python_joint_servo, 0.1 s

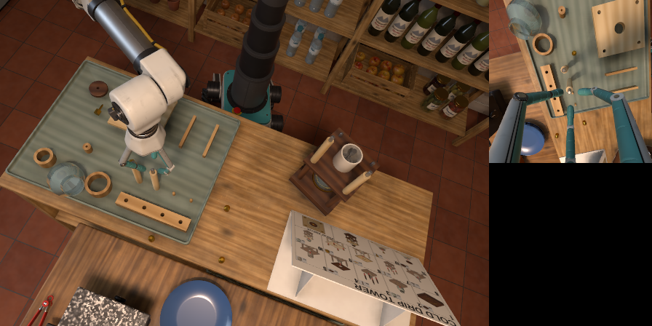R joints 82 54 -91 94 85 -83 -75, 606 -342 183, 0 0 -100, -44 90 0, 35, tips 0 -23 200, 21 12 200, -21 12 200. Torso joints 448. Base. Camera 952 -238 1037, -39 14 -91, 1 99 15
arm.servo_j([1.436, 0.940, -1.581, 1.648, 1.476, -1.457, -1.309])
arm.gripper.move(0.035)
arm.move_thumb(0.000, -0.023, 0.200)
arm.move_index(0.021, 0.012, 0.200)
arm.move_middle(-0.021, 0.012, 0.200)
torso.move(0.448)
base.move(0.000, 0.000, 0.000)

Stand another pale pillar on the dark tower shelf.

arm.servo_j([1.426, 0.943, -1.585, 1.642, 1.465, -1.444, -1.316])
